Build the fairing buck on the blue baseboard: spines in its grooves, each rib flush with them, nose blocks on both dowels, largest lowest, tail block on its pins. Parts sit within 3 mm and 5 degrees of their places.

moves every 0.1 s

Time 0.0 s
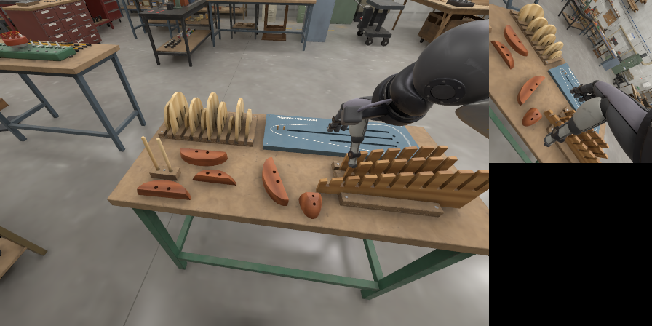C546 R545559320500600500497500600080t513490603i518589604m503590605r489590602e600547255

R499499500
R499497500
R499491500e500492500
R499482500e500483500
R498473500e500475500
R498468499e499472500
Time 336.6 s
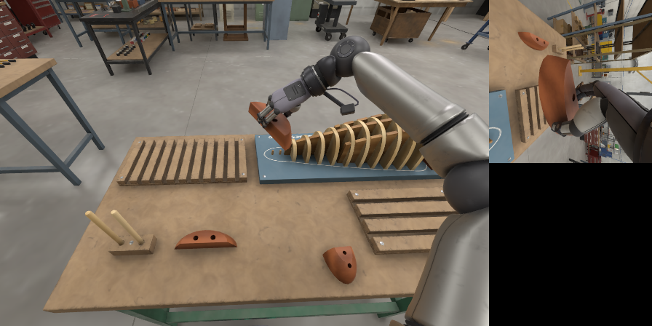C547 R519570358476587544409497458046t512508605i520567605m505567605r492536547e579551287

R546498543501521499500
R547498543500521499500
R546498543500521499500
R543497540500519500500
R538498535501517500500
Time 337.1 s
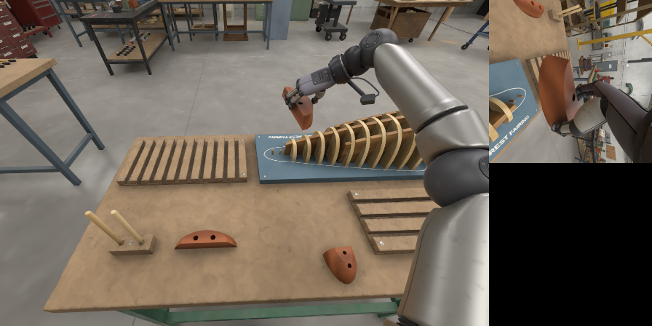C547 R539570377491587548401497486046t512508605i520567605m505567605r492536547e574551290

R527498525501513500500
R515498513
hold
R500498500
hold
hold
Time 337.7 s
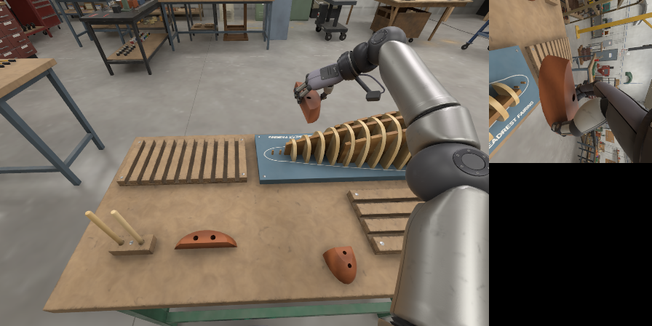C547 R545570382495587549400497495046t512508605i520567605m505567605r492536547e569551293

hold
B500495500
B500488500
B500479500
B500471500
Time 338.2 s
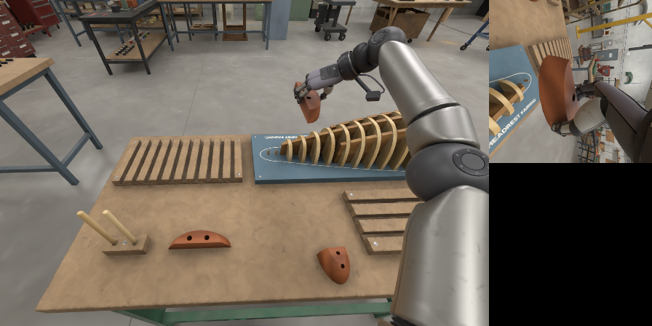C547 R545570382496587550400498495046t512508605i520567605m505567605r492536547e568551293

B500462500
B500455500
B500449500
B499443500
B499438500
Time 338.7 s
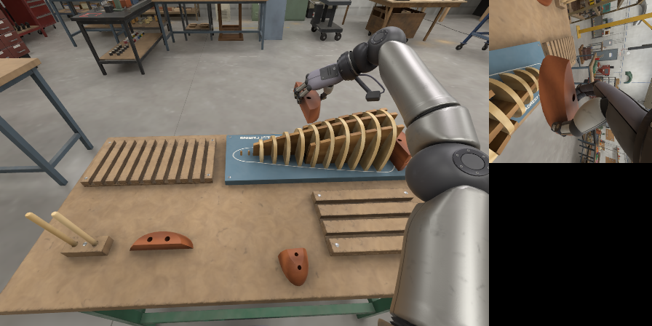C547 R545570382496587549400498495046t512508605i520567605m505567605r492536547e566551293

B500434500
B500431500
B500429500
B499429500
B500429500
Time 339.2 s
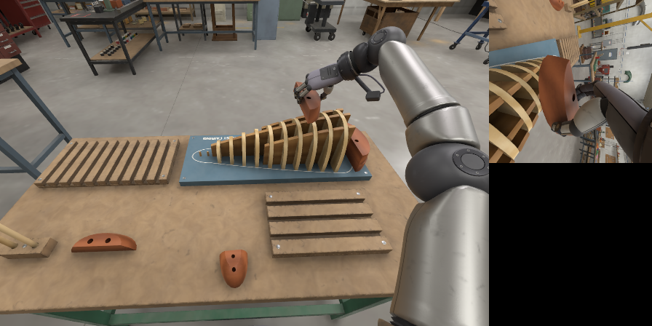C547 R545570382495587549400497495046t512508605i520567605m505567605r492536547e565551293

B500430500
B500432500
B499436500
B499440501
B500445501
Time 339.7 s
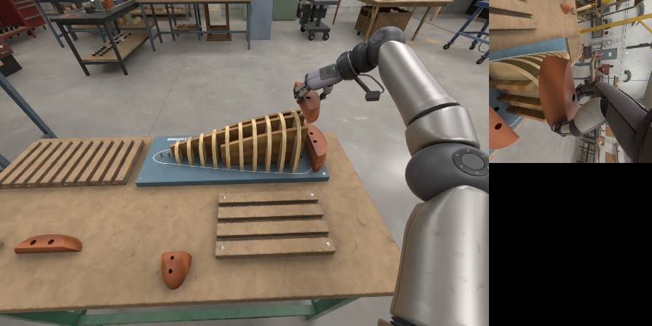C547 R545570382495587550400497495046t512508605i520567605m505567605r492536547e565551293

B500451500
B500458499
B500466500
B500474500
B500483500
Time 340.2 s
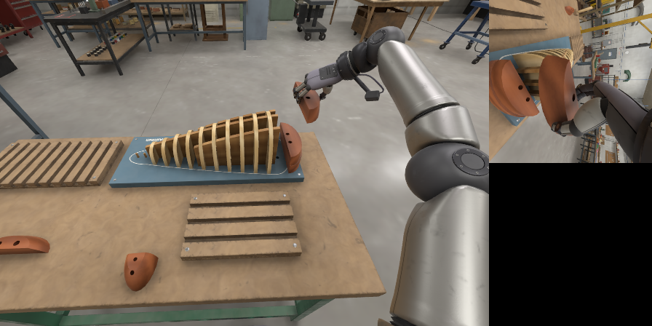C547 R544570382495587549400497495046t512508605i520567605m505567605r492536547e567551293

B500491500
hold
hold
hold
hold
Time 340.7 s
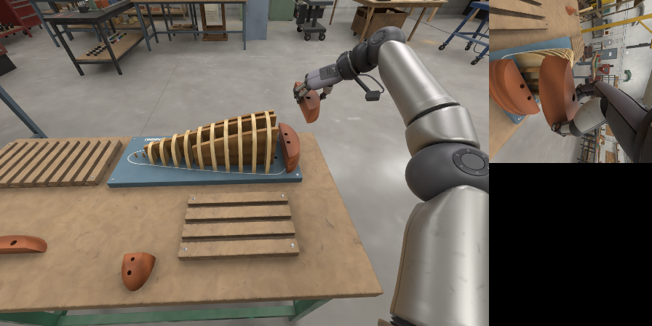C547 R545570382495587550400497495046t512508605i520567605m505567605r492536547e569551293

R500501499
R496511499
R492523499
R490535499
R490541499500500499500
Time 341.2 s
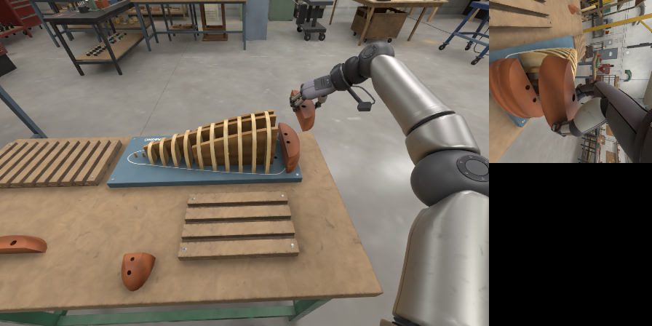C547 R543578382496587550400498495046t512508605i520567605m505567605r492536547e572553292

R489544499
R488544499
R489541499
R490536499501500500500
R494524499
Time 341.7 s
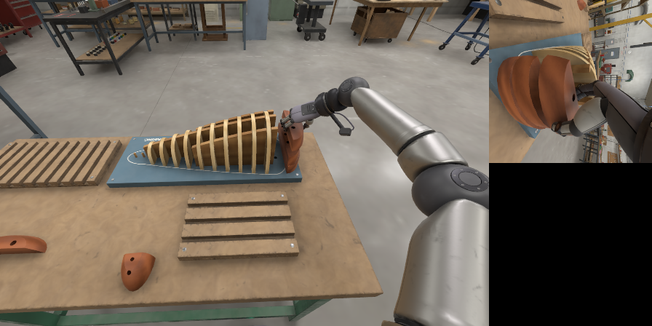C547 R539597382496587550400498495046t512508605i520567605m505567605r492536547e576560292

hold
R498502498
R498499498
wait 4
R498497498i500492499m499490497
hold
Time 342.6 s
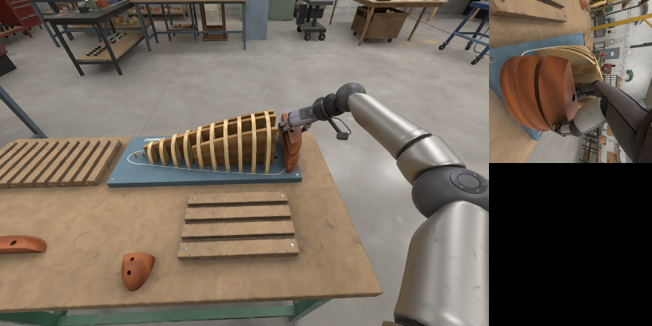C547 R538598382496587550400498495046t512508605i520567605m505567605r492536547e577561291

hold
hold
R499502500499499499500
R499505500499499498500
R498507500
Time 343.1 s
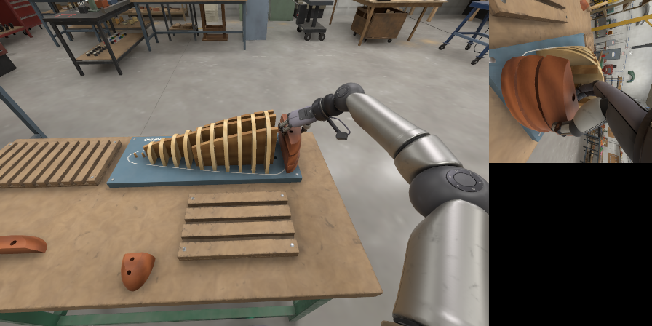C547 R538600382497587549400499494046t513508605i520567605m505566605r492536547e576561292

R499507500t501515499i500494500m500493499
Rt500505500i500498500m500497500
R499502499t500499500i500501500m500501500
Rt500498500i500502500m500502500
Rt500497500i500503500m500503500
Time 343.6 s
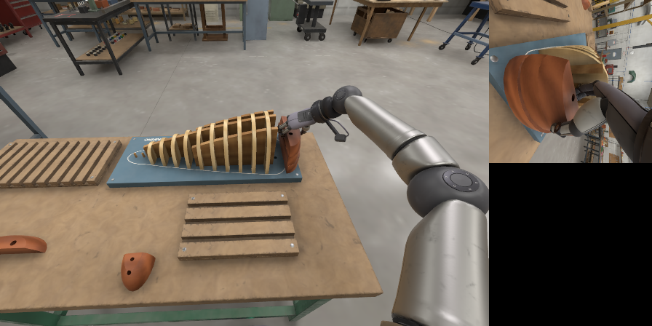C547 R538601382497587549400500495050t513506605i520569605m505568605r492536547e576562292

Rt500496500i500504500m500504500
Rt500495500i500507500m500507500r500499504
Rt500497500
Rt500499500r500499504
Rr500499505
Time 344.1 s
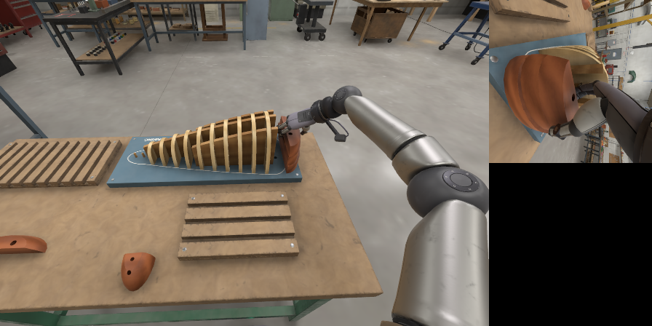C547 R538601382497587549400500495061t513502605i521576605m505576605r492535551e576562292

Rt500501500
Rr500500504
Rr500500502
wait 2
R499487499
R499475499
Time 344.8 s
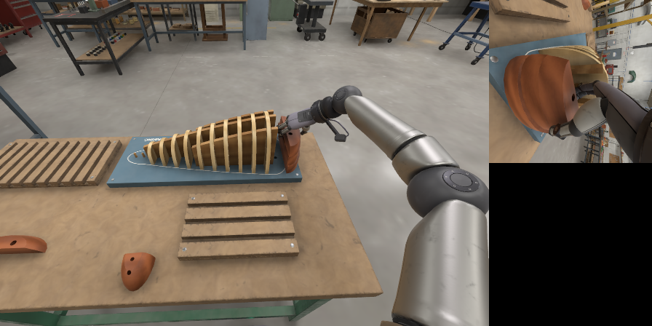C547 R538601382497587549400500495061t513502605i521576605m505576605r492534555e575562292

R499461499
R499454499
R499446499e487482503
R498442498e484480503
R492449492498503501500e492481497
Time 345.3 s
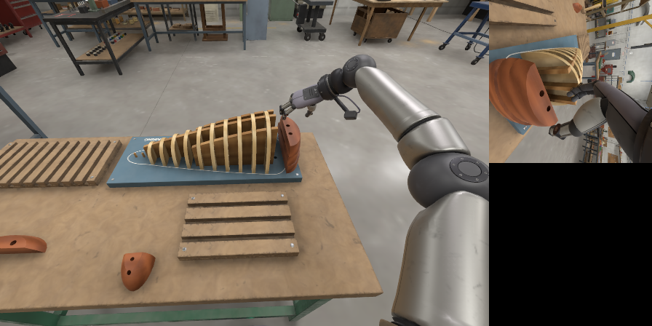C547 R538581383497587549400500494061t513502605i520576605m505576605r492534555e571554293

R485464485497507503500
R476486476495513505500
R469504468493517507500
R464515463492519508500
R461518462492520509500
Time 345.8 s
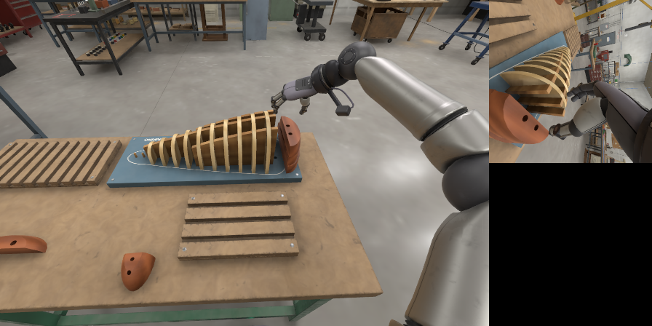C547 R528575373500590543401493513061t513502605i520576605m505576605r492534555e578549286

R460519462492520509500
R461519461492520509500
R461519461492520509500e505484485
R462519461491520509500
R461519462491520510500
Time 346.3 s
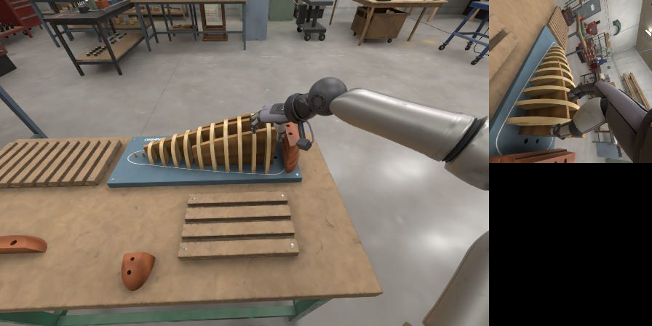C546 R512584356499595532411484543061t513502605i520576605m505576605r492534555e583542278

R462519462491521510500
R462518462491521509500e473460490
R462518462491521509500e465459491
R462519462491521509500e464466495
R463520462492521509500e469479502
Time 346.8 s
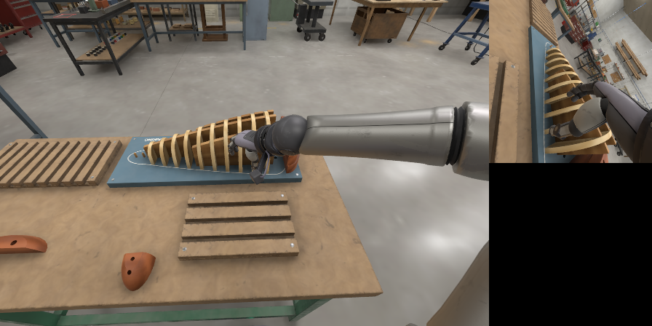C546 R496592340495598521431481570061t513502605i520576605m505576605r492534555e571526275

R463519463492521509500
R463519464492521509500
R462519464492521510500
R462519463492520510500
R462519462492520509500
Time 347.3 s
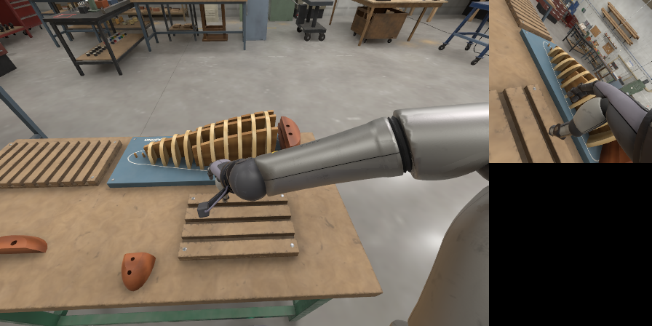C546 R480601324487598512458483589061t513502605i520576605m505576605r492534555e560525281

R463519462491520509500
R463519463491521509500
R464519463492520509500
R467517466493518508500
R473514472494515507500
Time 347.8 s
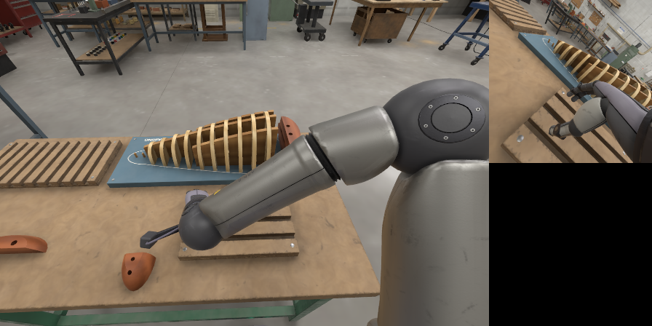C546 R465609308477597506488491599061t513502605i520576605m505576605r492534555e541527287

R482509482496510504500
R492504491498505502500
R498501497
hold
hold
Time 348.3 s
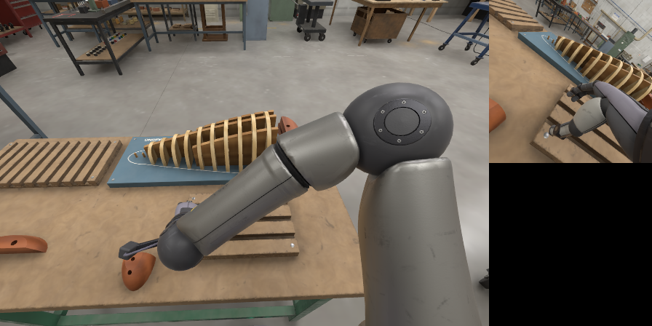C546 R460612303474596504497495600061t513502605i520576605m505576605r492534555e534528288

hold
hold
hold
R500500501
R500501501
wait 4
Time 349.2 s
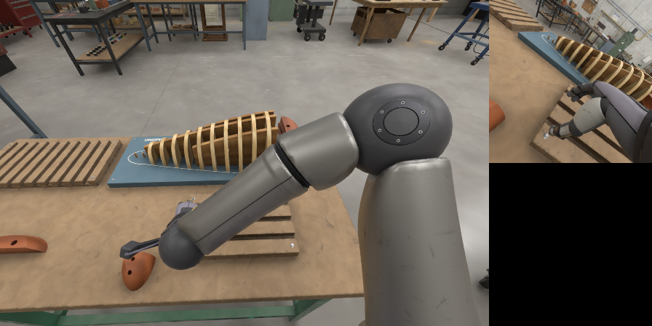C546 R461612304474596504497495600061t513502605i520576605m505576605r492534555e534528288

B500505500
B500513500
B500523500
B500532500
B500540500
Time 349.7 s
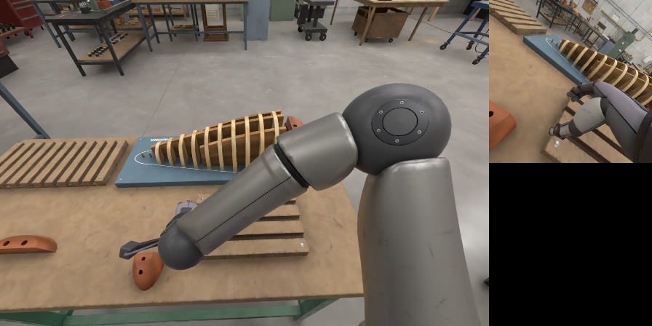C546 R460612304474596504497495600061t513502605i520576605m505576605r492534555e533528288

B500547500
B500554501
B500560501
B500564500
B500567500
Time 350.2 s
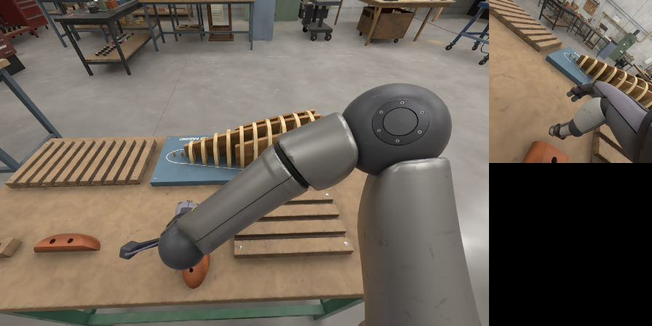C546 R460612304474596504497495600061t513502605i520576605m505576605r492534555e534528288

B499570500
B499571500
B500570500
B500568501
B500566501
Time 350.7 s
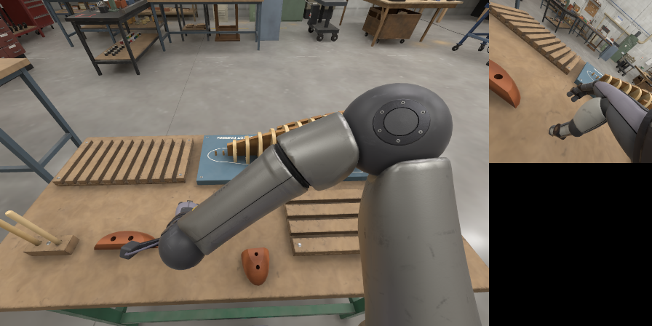C546 R461612304474596504497495600061t513502605i520576605m505576605r492534555e534528289

B500562500
B500557500
B500550500
B500543500
B500535500
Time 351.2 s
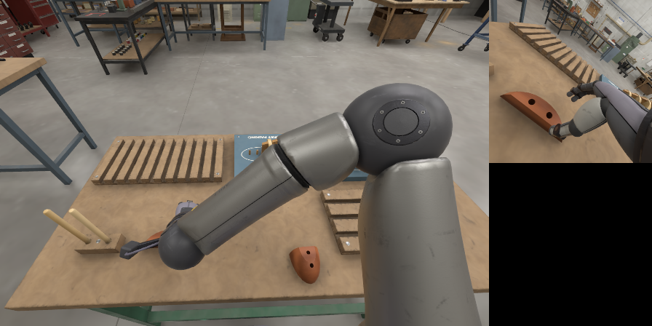C546 R461612304474597504497495600061t513502605i520576605m505576605r492534555e535528288

B500526501
B500517501
hold
hold
hold
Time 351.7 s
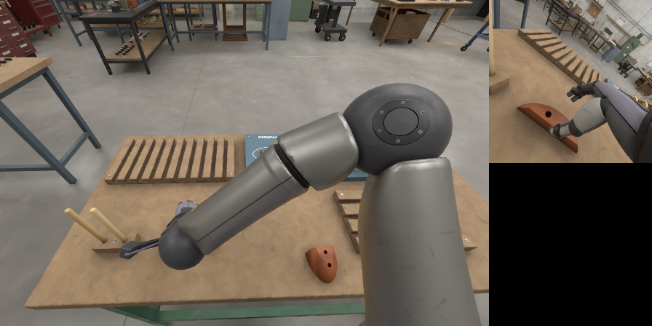C546 R461612304474596504497495600061t513502605i520576605m505576605r492534555e535528288

hold
hold
hold
hold
hold
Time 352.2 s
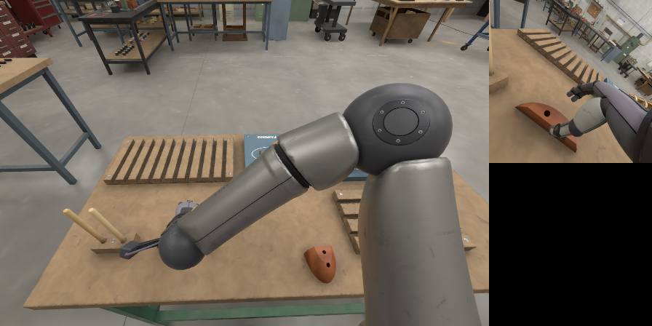C546 R461612304474596504497495600061t513502605i520576605m505576605r492534555e534528288

R501510501
R502520502
R502528502
R501530501
R500527500
